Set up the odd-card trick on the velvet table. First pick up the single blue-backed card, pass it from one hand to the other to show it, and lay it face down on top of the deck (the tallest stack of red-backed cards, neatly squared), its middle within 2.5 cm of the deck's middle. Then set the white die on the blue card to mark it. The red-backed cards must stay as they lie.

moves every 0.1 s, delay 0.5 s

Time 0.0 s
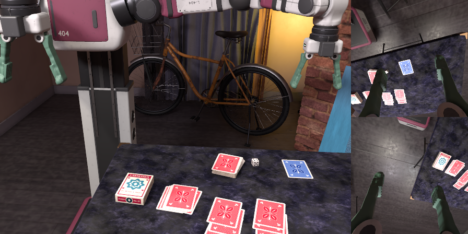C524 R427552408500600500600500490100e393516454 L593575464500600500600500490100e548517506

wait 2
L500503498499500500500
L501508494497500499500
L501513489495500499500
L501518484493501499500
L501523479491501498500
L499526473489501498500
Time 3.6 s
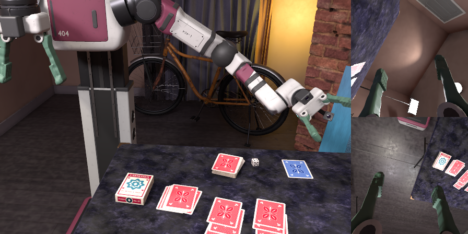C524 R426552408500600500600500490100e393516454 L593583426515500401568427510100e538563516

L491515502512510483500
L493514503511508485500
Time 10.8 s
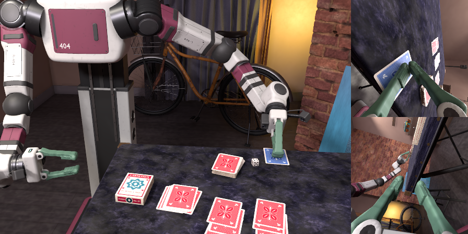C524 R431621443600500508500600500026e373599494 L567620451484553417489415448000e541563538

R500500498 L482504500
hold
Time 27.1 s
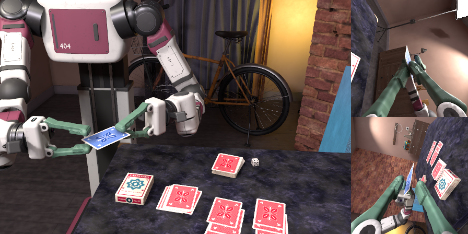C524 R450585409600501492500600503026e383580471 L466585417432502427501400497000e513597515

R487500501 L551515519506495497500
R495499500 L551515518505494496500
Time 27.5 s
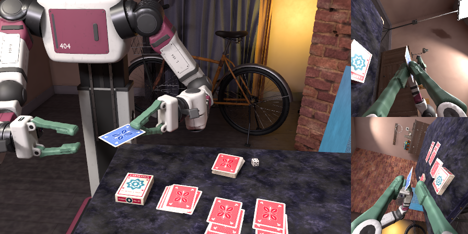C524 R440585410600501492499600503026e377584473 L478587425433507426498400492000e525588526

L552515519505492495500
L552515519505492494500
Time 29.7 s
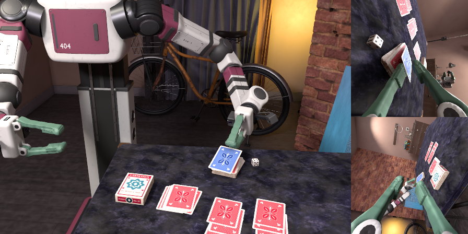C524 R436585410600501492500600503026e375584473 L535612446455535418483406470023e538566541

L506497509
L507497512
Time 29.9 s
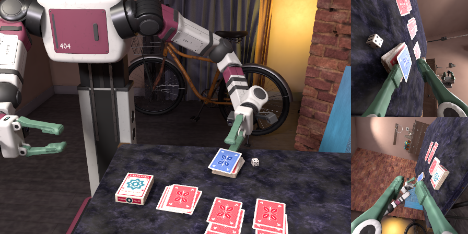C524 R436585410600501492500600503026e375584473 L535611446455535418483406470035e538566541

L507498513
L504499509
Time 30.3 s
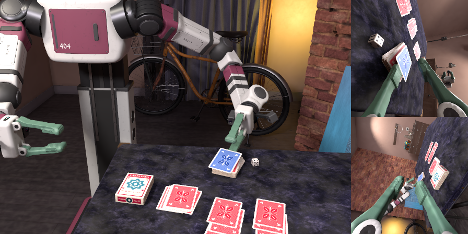C524 R436585410600501492500600503026e375584473 L536611448455535418483406469036e539563542

hold
L500498500
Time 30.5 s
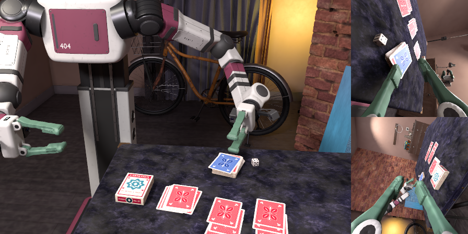C524 R436585410600501492500600503026e375584473 L538610451455535418483406469036e539561543

L500487501499501499500
L499477501498504496504
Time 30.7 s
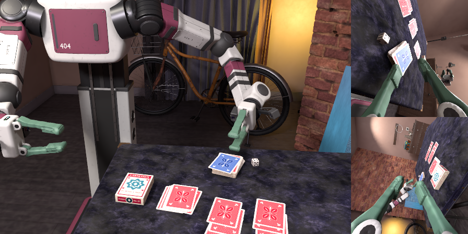C524 R436585410600501492500600503026e375584473 L538610451455535418483406469036e540561544

L494480498494512490500
L488487494489521484500
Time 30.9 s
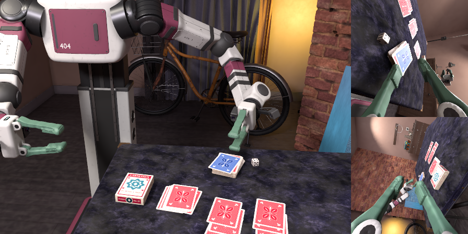C524 R436585410600501492500600503026e375584473 L538610451455535418483406469036e540561544

L487494493487525481500
L488498494487526480500
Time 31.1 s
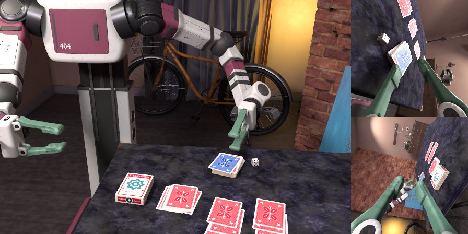C524 R436585410600501492500600503026e375584473 L539609451455535418483406470036e540561544

L489499496487526480500
L489500497488526480500
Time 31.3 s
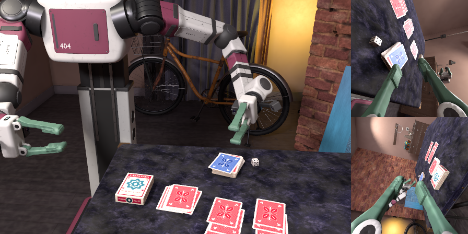C524 R435585410600501492500600503026e375584473 L537603451450535421474407475036e543552542

L491502498489526479500
L494504498489525479500
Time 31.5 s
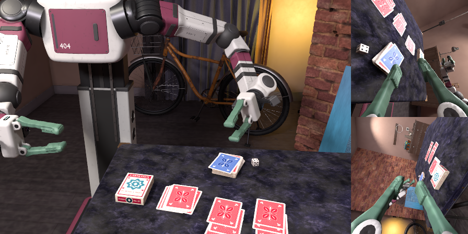C524 R435585410600501492500600503026e375584473 L534602450441535428457410491040e544554538

L497505498490525479500
L499506499491526478500
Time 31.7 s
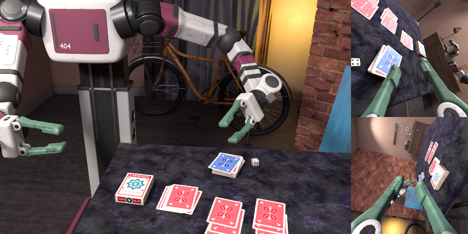C524 R436585410600501492499600503026e375584473 L533602449435537434446416505040e544555536

L502507499492525477500
L504507498493525476500
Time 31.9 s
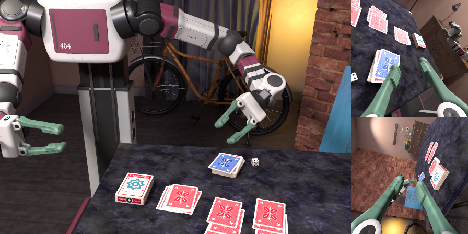C524 R436585410600501492499600503026e375584473 L530602448428544447435430529040e545557528

L508507498494525476500
L512507497495524475500
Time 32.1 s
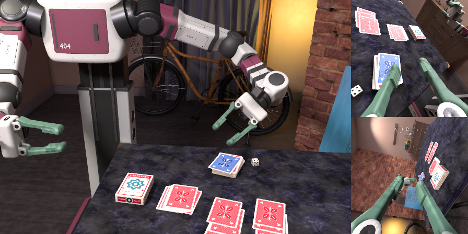C524 R436585410600501492499600503026e375584473 L529603448426552457432443547040e545558524

L515507496496523474500
L518506496498523474500
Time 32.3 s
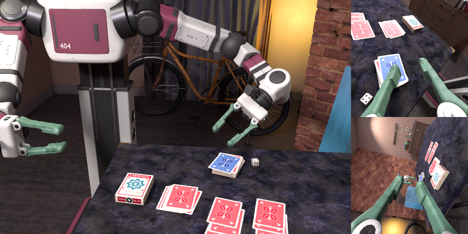C524 R436585410600501492499600503026e375584473 L529605447428560465434455560040e545557521

L522503495500522473500
L526501494501520471500
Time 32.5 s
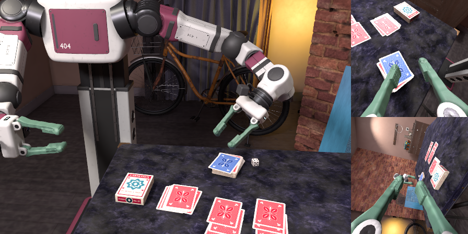C524 R436585410600501492500600503026e375584473 L530606447434571474440471574040e546556517

L529499493503518470500
L530499493504516472500
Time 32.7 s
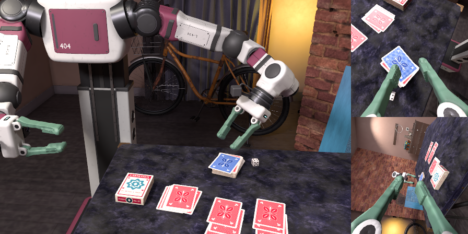C524 R436585410600501492500600503026e375584473 L533608446445582483450484585040e546554513

L521508495504510481500
L510517498502504490500
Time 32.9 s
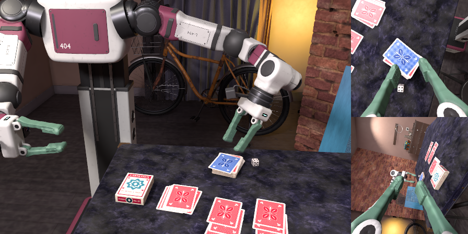C524 R436585410600501492500600503026e375584473 L539609445464593492467496594040e546552507

L503513499
hold
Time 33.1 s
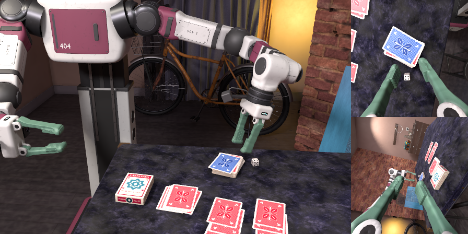C524 R436585410600501492500600503026e375584473 L545609443485599497480500598040e546551504

L499500501
L499500501
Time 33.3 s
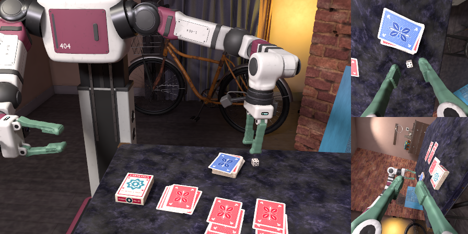C524 R435585410600501492500600503026e375584473 L550610442500600500489500599040e545552501

hold
hold
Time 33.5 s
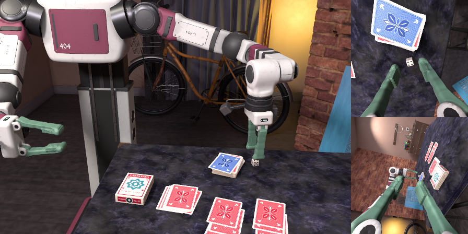C524 R436585410600501492499600503026e375584473 L551614442504600501490500599040e544554500

L501507500
L502514501
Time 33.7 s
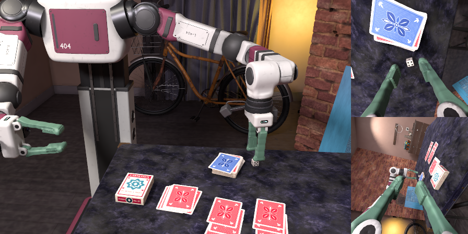C524 R436585410600501492499600503026e375584473 L551614442504600501490500599040e544554500

L502515501500499500500
L501514500
L501508500
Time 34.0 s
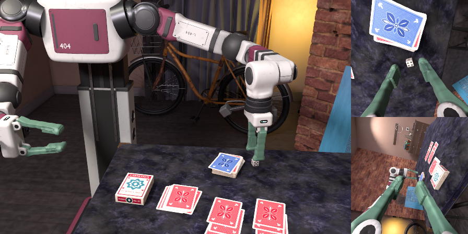C524 R436585410600501492500600503026e375584473 L551614442504600501490500599040e544554500

L500502500
hold
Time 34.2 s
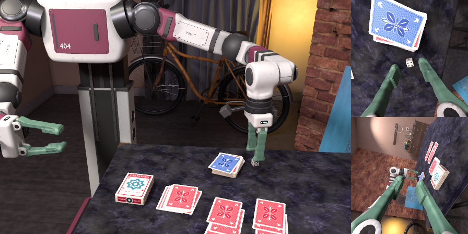C524 R436585410600501492500600503026e375584473 L551615442504600501490500599040e544555500

L500499500500500500472
hold
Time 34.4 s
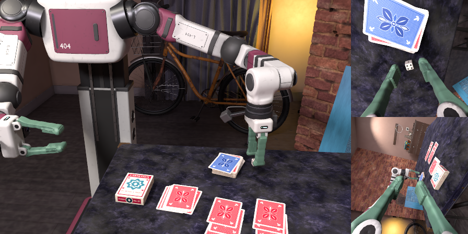C524 R436585410600501492500600503026e375584473 L552619442504600501489499599040e543557500

L500500500
hold
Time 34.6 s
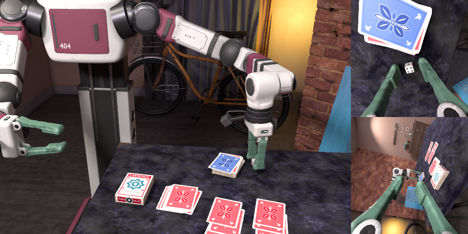C524 R436585410600501492499600503026e375584473 L552621442503600501489500599040e543559500

hold
hold
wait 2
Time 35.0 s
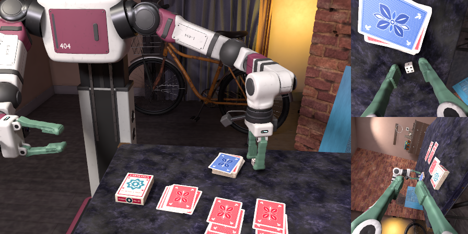C524 R436585410600501492500600503026e375584473 L552621442504600501489500599040e543559500

hold
hold
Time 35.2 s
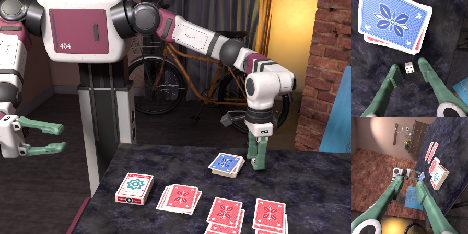C524 R436585410600501492500600503026e375584473 L552621442504600501489500599037e543559500

L500500500500500500495
hold
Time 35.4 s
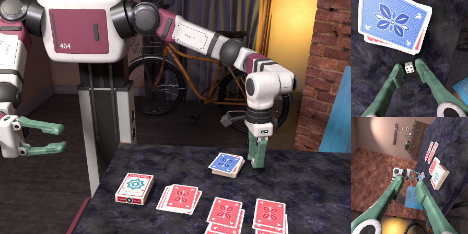C524 R436585410600501492500600503026e375584473 L552621442504600501489500599017e543559500

hold
hold
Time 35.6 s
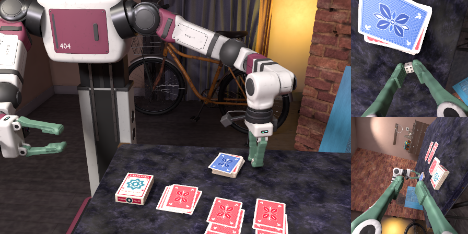C524 R436585410600501492500600503026e375584473 L552621442504600501489500599015e543559500

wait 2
L499487500
L496475500
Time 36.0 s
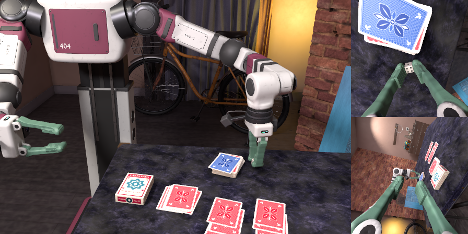C524 R436585410600501492500600503026e375584473 L552621442504600501489500599015e543559500

L481474498500505500500
L465479495501511500500
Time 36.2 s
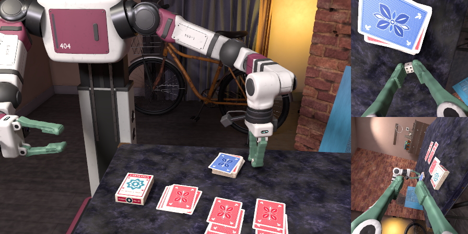C524 R436585410600501492500600503026e375584473 L552621442504600501489500599015e543559500

L457486493501513500500
L456495492500513501500
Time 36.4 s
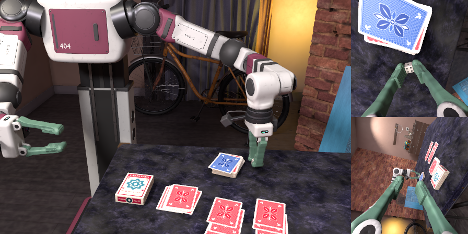C524 R436585410600501492500600503026e375584473 L552619442504600501489500599015e543557500

L471508495500509501500
L487516498
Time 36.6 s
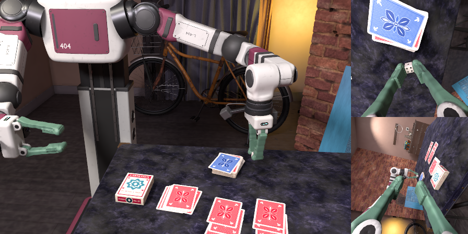C524 R436585410600501492500600503026e375584473 L549613441504600500492500600015e544554500

L497512500
hold
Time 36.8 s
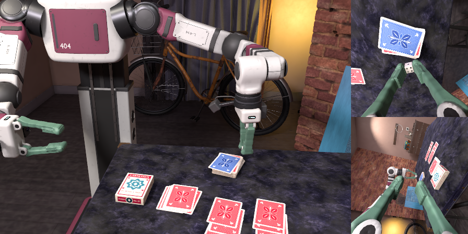C524 R436585410600501492500600503026e375584473 L539609440505600501502499600015e544555499

hold
L499500500
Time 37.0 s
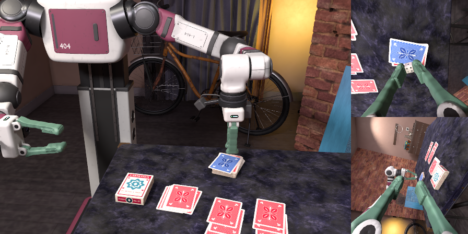C524 R435585410600501492500600503026e375584473 L533610439504600500509500600015e543557498

hold
L500503500
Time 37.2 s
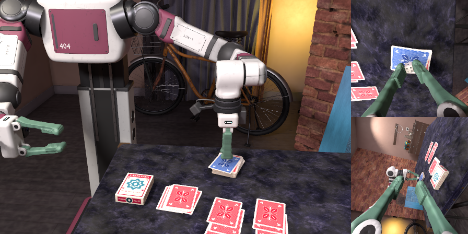C524 R436585410600501492499600503026e375584473 L532614439504600500510499600015e541561497

L500506500
L500507500
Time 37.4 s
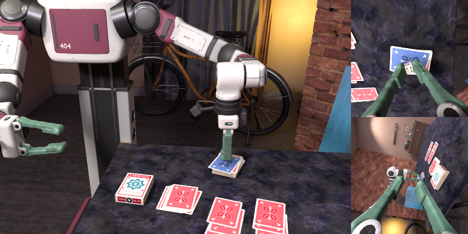C524 R436585410600501492499600503026e375584473 L532614439504600500510499600015e541561497

L500506500500500500517
L500504500
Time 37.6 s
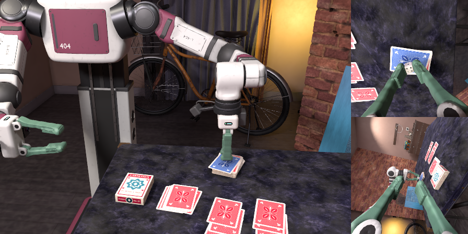C524 R436585410600501492500600503026e375584473 L531614439504600500510499600015e541561497

hold
hold
